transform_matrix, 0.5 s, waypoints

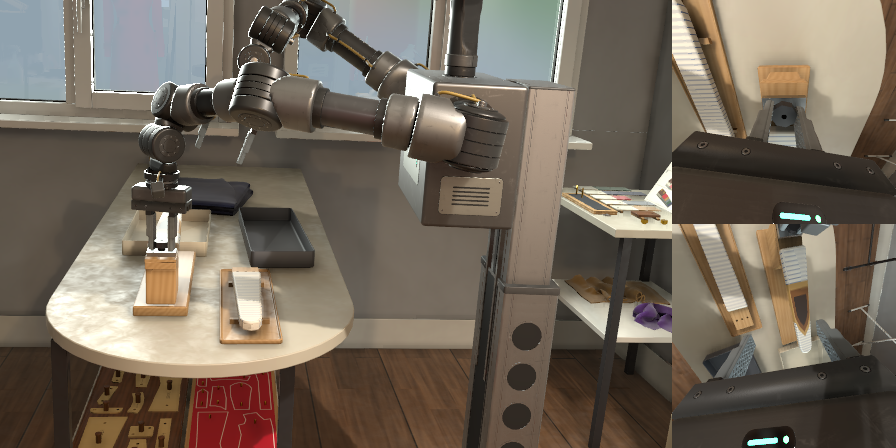R 537 -139 310, 33 9 -94, 93 11 34, 86. L 636 36 143, 0 -1 -100, 99 -16 0, 29. Base. Camera 383 1603 614, -6 -97 -25, -100 5 6
right matrix: -0.132 0.935 0.330 0.537 0.990 0.107 0.091 -0.139 0.049 0.339 -0.940 0.310; gripper: 0.086
left matrix: 0.162 0.987 0.000 0.636 0.987 -0.162 -0.006 0.036 -0.006 0.001 -1.000 0.143; gripper: 0.029
base: 0.000 0.000 0.000

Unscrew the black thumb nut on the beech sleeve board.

right matrix: -0.132 0.934 0.331 0.537 0.990 0.108 0.090 -0.138 0.049 0.340 -0.939 0.310
left matrix: -0.842 0.540 0.006 0.635 0.540 0.842 -0.003 0.037 -0.006 0.001 -1.000 0.143; gripper: 0.018
